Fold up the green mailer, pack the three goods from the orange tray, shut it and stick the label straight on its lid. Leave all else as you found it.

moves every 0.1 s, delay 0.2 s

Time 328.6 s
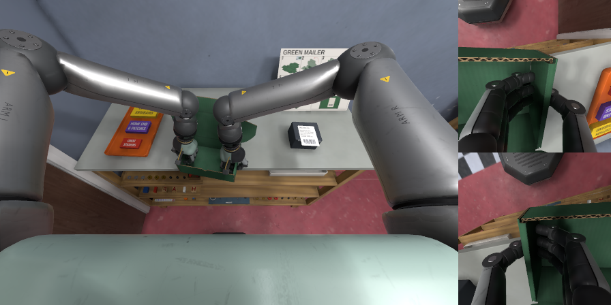C557 R508651332507600499402507520009t500484644i523510643m500510644r477510643e567544326 L453652344477597506405476522004t500515644i523493643m500493643r477493643e415537321 E500557

R502496499504500518500
R501494499504500519500t500522488i500488495m500488495r500488495e549509483
R502494499504500519500
R502494499504500518500t500521489i500486494m500487494r500487494
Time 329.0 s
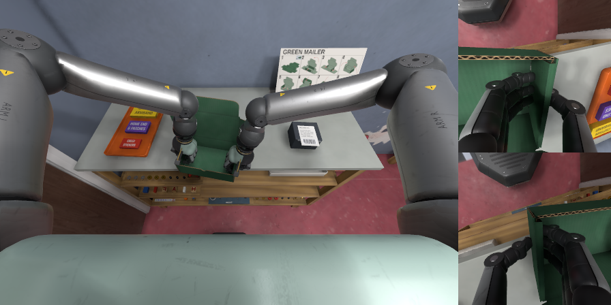C557 R509650331480598504404480520004t500489642i523510644m500510644r477510644e589547321 L453652344476597506405476522004t500515645i523493643m500493643r477493643e415537320 E500557

R503494499504500519500
R503494499504500519500
R503494499504500518500t500519491i500484492m500484492r500485492
R502496499503500511500
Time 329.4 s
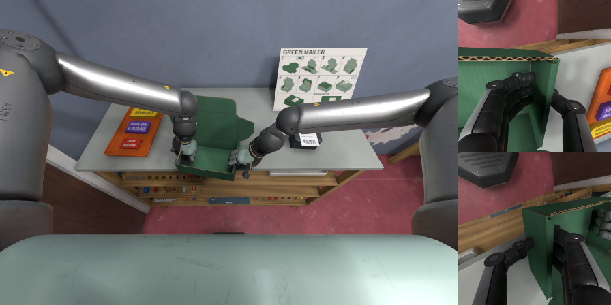C557 R509648331455589509413454518004t500490641i523512646m500512646r477512645e609553311 L453652344477597506405476522004t500515645i523493643m500493643r477493643e415537320 E500557

R499496500501500505500
R496496500500500498500t500518492i500482491r500483491
R495498500499500492500
R496500499497500488500e474486521
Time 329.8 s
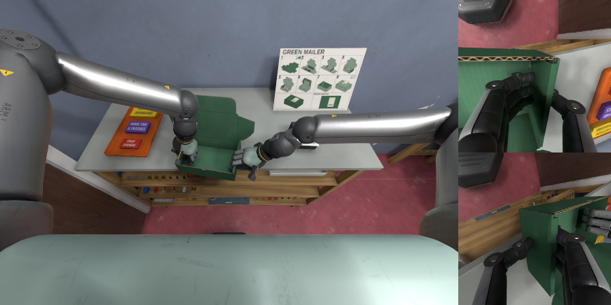C557 R510647331444582511419443517005t500490641i523513646m500513646r477513646e616557304 L453652344477597506405476522004t500515645i523493643m500493643r477493643e414537320 E500557

R496502499497500486500t500517493e467486523
R496504499497501485500e462487523
R496504499497501485500e459487521 Le503501501
R496504500497500485500
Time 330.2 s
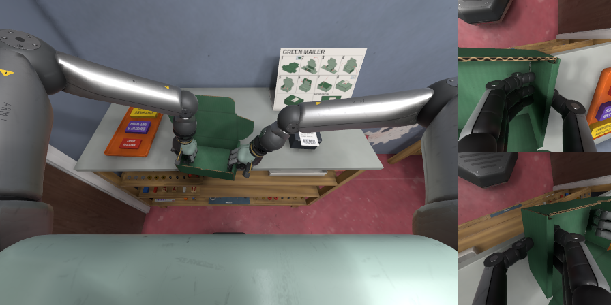C557 R509648331460591508410460518004t500490641i523511645m500511645r477511645e605551313 L453652344477597506405476522004t500515645i523493643m500493643r477493643e415537320 E500557

R496503500497500484500
R496503500497500484500
R496504499497500484500
R497506499497500484500t500522490m500488494r500489495
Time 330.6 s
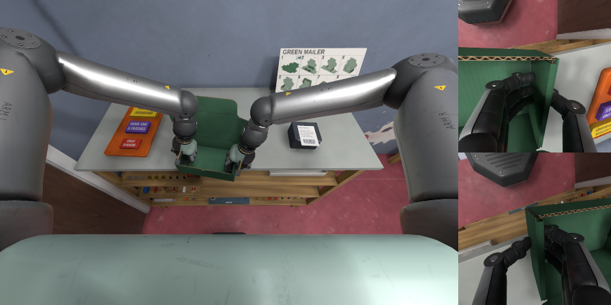C557 R508649331483598504404482520004t500488643i523509644m500509644r477509644e587546321 L453652344476597506405476522004t500515645i523493643m500493643r477493643e415537320 E500557

R497508499497501484500
R497509499497501484500e450497504
R498509499497500487500i500489495m500490496e456496501
R498509499498500492500e473501500
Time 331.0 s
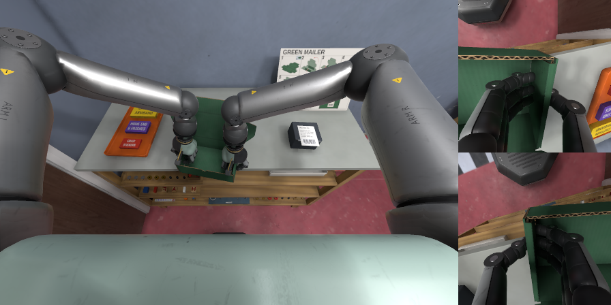C557 R508651331506600499402506520004t500486644i523507643m500507643r477507643e567544325 L453652344476597506405476522004t500515645i523493643m500493643r477493643e415537320 E500557

Rt500528484i500494498m500494498r500494498e490507500
hold
hold
hold
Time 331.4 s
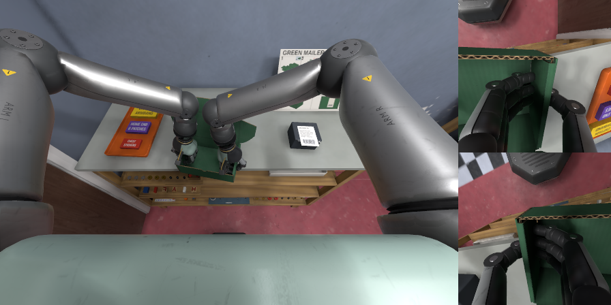C557 R507651332519598496404519521004t500485645i523506642m500506643r477506642e555542326 L453652345477597506405476522004t500515645i523493643m500493643r477493643e416537321 E500557

hold
hold
R501505499501500507500
R502503499503500514500
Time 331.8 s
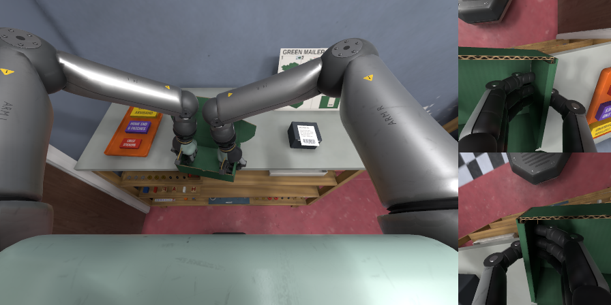C557 R507651332518598496404519521004t500486644i523507643m500507643r477507643e555542326 L453652345476597506405476522004t500515645i523493643m500493643r477493643e415537321 E500557

R503501498504500517500
R503499499503500517500
R502498499503500517500t500526485i500491496m500491496r500491496
R502496499504500517500e547505489
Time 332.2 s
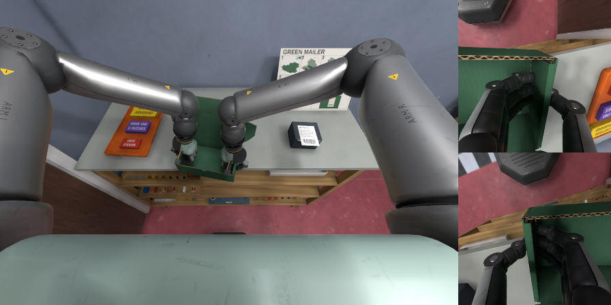C557 R508651331503600500402502521004t500487643i523508644m500508644r477509644e569542325 L453652344476597506405476522004t500515645i523493643m500493643r477493643e415537321 E500557

R502495498504500517500t500524486i500489495m500489495r500489495
R502495498503500517500
R503496498503500518500t500522488i500487494m500487494r500487494
R503495499504500518500
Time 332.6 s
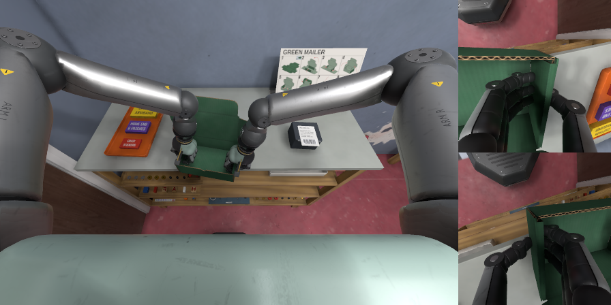C557 R509650331478597505405478520004t500489642i523510645m500510645r477510645e590545320 L453652344476597506405476522004t500515645i523493643m500493643r477493643e415537320 E500557

R503495499504500517500
R503495499503500517500
R503495499503500518500t500519490i500484492m500485492r500484492
R503496499504500517500
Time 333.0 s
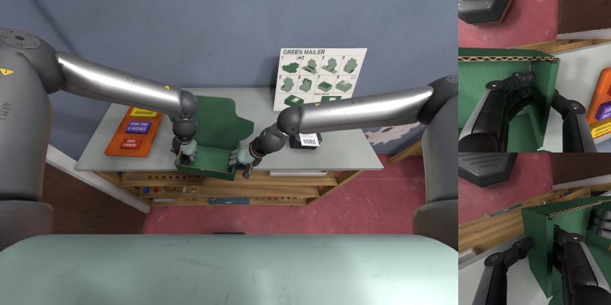C557 R509648331455589510413454518004t500490641i523512646m500512646r477512646e608551311 L453652344477597506405476522004t500515645i523493643m500493643r477493643e415537320 E500557

R501495499503500512500t500519492m500483492
R499494500502500506500e508500493
R496495500500500499500
R495498499498500493500
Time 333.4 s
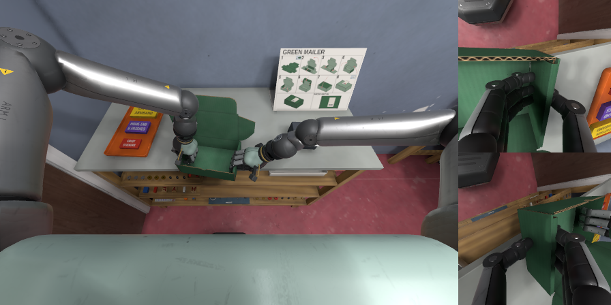C557 R510647330441580512422440516007t500489641i523513646m500513646r477513646e618557303 L453652344477597506405476522004t500515645i523493643m500493643r477493643e415536320 E500557

R496500499497500489500
R496502499497500486500t500519492i500483491m500483491r500483491
R496503499497500485500
R496504500497500484500
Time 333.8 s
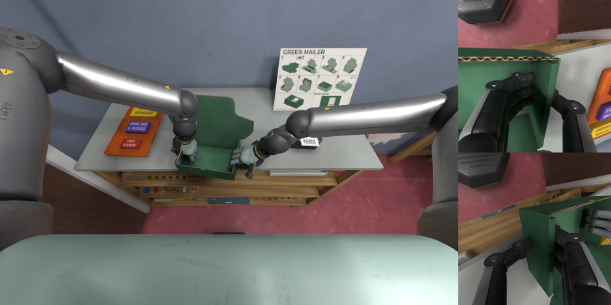C557 R509647331452587510414451518005t500489642i523512646m500512646r477512646e610551310 L453652344477597506405476522004t500515645i523493643m500493643r477493643e415537320 E500557

R496504500497500483500
R496504499497501483500t500521490i500486493m500487493r500486493
R496504499496501483500e450489515
R496505500496500483500
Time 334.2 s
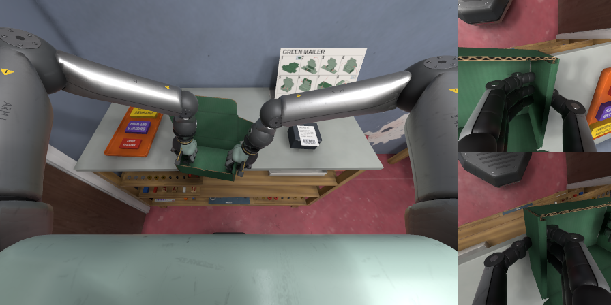C557 R509648331475597505405475519004t500487643i523509644m500509644r477509644e592545319 L453652344477597506405476522004t500515645i523493643m500493643r477493643e415537320 E500557

R496506500497500483500t500523489i500489495m500489495r500489495
R497508499497500484500
R498509499497500484500t500524487
R498510499497500486500
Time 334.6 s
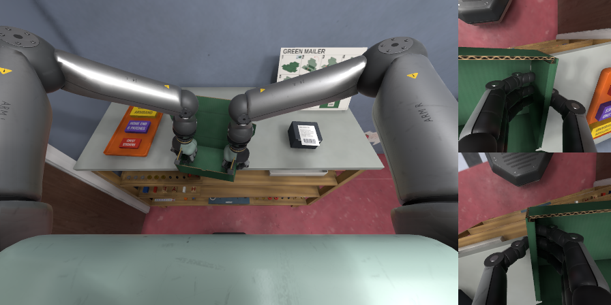C557 R508649331500600500402500520004t500486644i523507643m500507643r477507643e571541324 L453651344476597506405476522004t500515645i523493643m500493643r477493643e415536320 E500557

R499510499498501492500
Rt500529483i500494498m500494498r500495498
hold
hold
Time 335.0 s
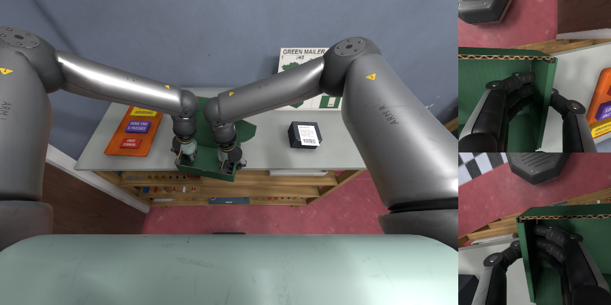C557 R507651332518598496404518520004t500485645i523506642m500506642r477505642e556542326 L453651345477597506405476522004t500515645i523493643m500493643r477493643e416536321 E500557

hold
Le509493502
Le516482502
Le521478502
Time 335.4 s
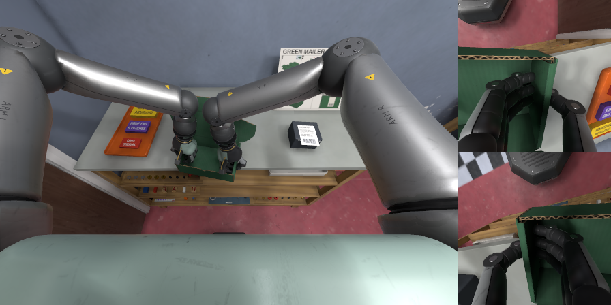C557 R507651332518598496404518521004t500485644i523506642m500506642r477506642e556542326 L453651345476597506405476522004t500515645i523493643m500493643r477493643e415536321 E500557

Le523478501
Le524478500
Re495502500 L501502499m500508497r500507497e524484500
Re488489498 Le514491500
